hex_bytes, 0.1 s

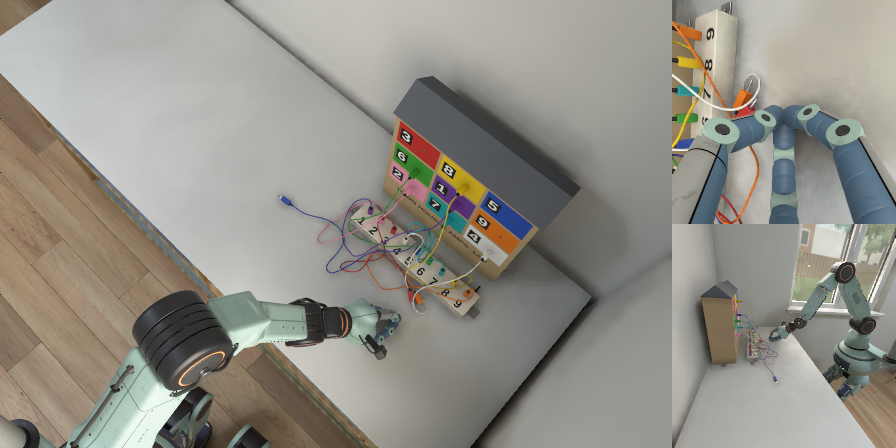R 134 1262 298, 73 65 19, -63 76 -16, 0, tips 0 -7 148, 6 4 148, -7 4 148. Base. Camera 1284, 1 92 38, 100 -1 0

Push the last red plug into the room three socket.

7AB7AC7B67D786285DFEF800800800800800800800800800800800800
